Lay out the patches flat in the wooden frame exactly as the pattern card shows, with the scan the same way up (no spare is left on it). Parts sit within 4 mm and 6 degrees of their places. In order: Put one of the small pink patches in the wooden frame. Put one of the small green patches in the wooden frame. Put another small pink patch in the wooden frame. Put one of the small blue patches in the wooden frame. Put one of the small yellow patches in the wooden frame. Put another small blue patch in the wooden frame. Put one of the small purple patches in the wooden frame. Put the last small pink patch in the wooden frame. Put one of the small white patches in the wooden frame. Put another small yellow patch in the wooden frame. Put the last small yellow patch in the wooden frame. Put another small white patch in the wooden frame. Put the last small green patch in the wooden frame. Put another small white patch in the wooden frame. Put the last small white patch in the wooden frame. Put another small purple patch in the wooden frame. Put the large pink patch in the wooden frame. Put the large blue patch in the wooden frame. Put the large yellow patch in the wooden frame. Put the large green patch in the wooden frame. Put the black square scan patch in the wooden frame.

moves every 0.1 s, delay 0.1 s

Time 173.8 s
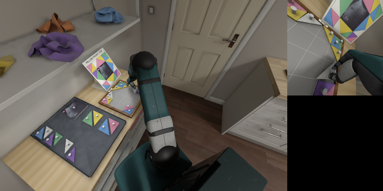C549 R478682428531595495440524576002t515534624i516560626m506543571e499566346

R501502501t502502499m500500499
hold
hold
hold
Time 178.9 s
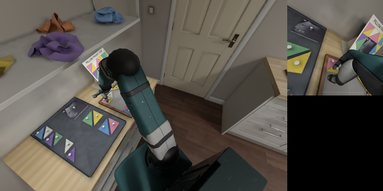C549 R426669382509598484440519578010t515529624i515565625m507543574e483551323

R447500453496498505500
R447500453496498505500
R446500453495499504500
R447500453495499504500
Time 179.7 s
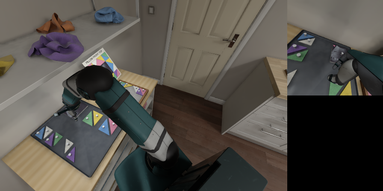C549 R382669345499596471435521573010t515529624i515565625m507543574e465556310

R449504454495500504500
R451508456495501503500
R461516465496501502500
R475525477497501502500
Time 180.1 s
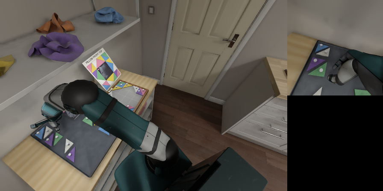C549 R361672327495593465435524572010t515529624i515565625m507543574e454564303

R488524489
R496515496
R499506499
R500502500
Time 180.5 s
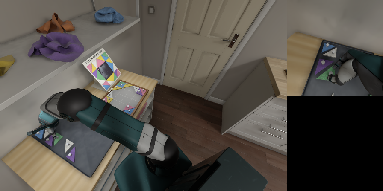C549 R356680322494593463435524572010t515529624i515565625m507543574e448571302

hold
hold
hold
R501505501
R501511501
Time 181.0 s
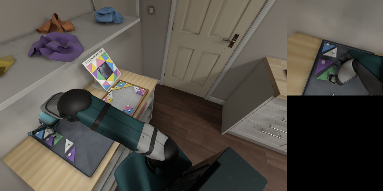C549 R356680322494593463435524572010t515529624i515565625m507543574e448571302

R501513501
R500512500t500505500i500496500
R500507500
R500504500t500505500i500496500
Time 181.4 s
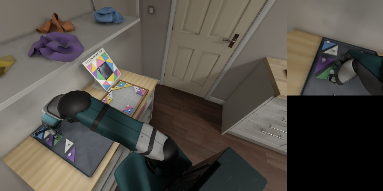C549 R356685322494593463435524572008t515530624i515564625m507543574e446574303

Rt500504500i500495500
Rt500504500
Rt499500500i500499500
Rt500502499i500498499m500500499
Rm500500498
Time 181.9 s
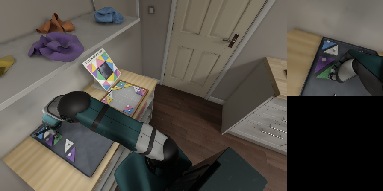C549 R356685323494593463435524572003t515534625i515560626m507543574e446574303

Rt501505499i501496499m500500497
R501498500
R501488500t500504499m500500498
R501475501
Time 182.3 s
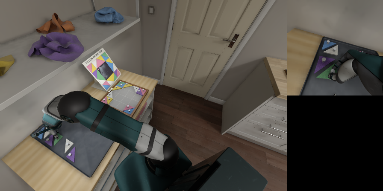C549 R357685322494593463435524572002t515534624i516560626m507543572e446574303

R503459502
R508448505501499500500
R520446513503498499500
R533452522504497498500
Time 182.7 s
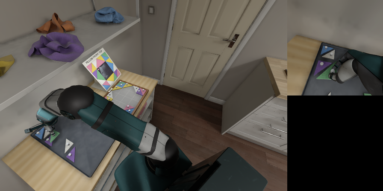C549 R358670324494593464435523572002t515534624i516560626m507543571e452565301

R544468529505496497500
R552483533506495497500
R556494535507495496500
R557498537507496496500
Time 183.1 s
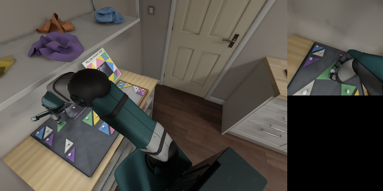C549 R375656334498596471432520570002t515534624i516560626m507543571e466552302

R557500538506497495500
R557501538506497495500
R557501539506498495500
R558500539506498495500
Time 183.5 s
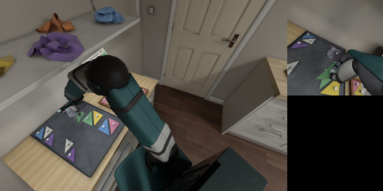C549 R399656349504598480429517569002t515534624i516560626m507543571e478545305

R558500539506498495500
R558500539506499494500
R558501539505499494500t502503499i500496499
R559501540505500494500
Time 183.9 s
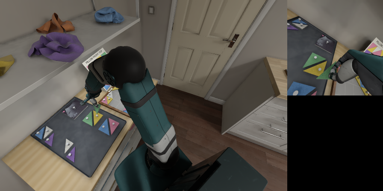C549 R422655364511599488429516569002t515534624i516560626m507543571e488542307

R559501540505500494500
R559500540505500493500
R559500540504500493500
R560501540504500493500
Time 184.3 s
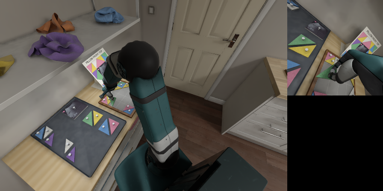C549 R445656379520598495430518570002t516534624i516560626m507543571e496540310

R560501540504500493500
R560502539503500493500t499503499
R558508538503500493500
R554519535502499493500
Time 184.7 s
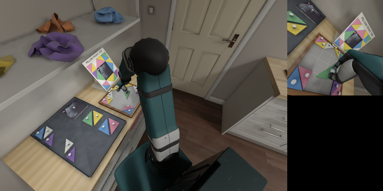C549 R469656394529596499433521571002t516534624i516560626m507543571e502541315

R539537526502499495500
R522551515
R511550507501500499500
R506540504
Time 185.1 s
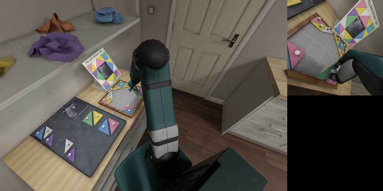C549 R485669405535594501434524571002t515534624i516560626m507543571e503548328

R505527504
R505518504500501500500
R503510503
R502505502
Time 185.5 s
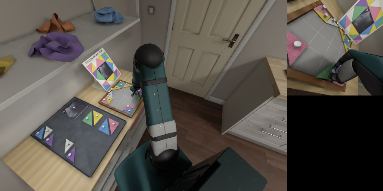C549 R487682406536593501434525571002t515534624i516559625m507543571e503554336

R501502501501500500500
hold
hold
hold
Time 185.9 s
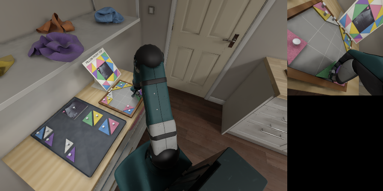C549 R488683407536593502435524572003t515533624i516559625m507543571e503555337

Rt501502500i500499500
Rt500499500i500499500
Rt500498500i500502500
Rt500497500i500504500
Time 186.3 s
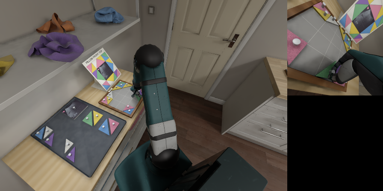C549 R488683407536593502435524572004t515532625i516559625m507543571e503555337

hold
Rt500499500
Ri499503500
hold
R501500501
R503500502500501500500i499502500
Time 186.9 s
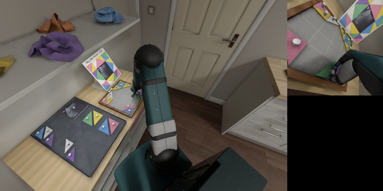C549 R488683407536593502435524572008t515530624i515563625m507543571e503555337

R503500502t500506500i500497501m499500504
hold
Ri500496500
Rt501500500i501493500
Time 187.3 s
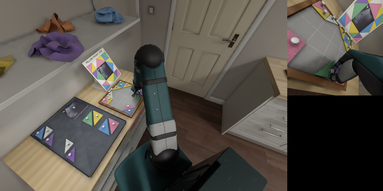C549 R488683407536593501435524572004t515533625i515561626m506543574e503555337

Rt500499500i501493500
Rt501504499i501496499m500500499
Rm500500498
Ri500499498m500500497
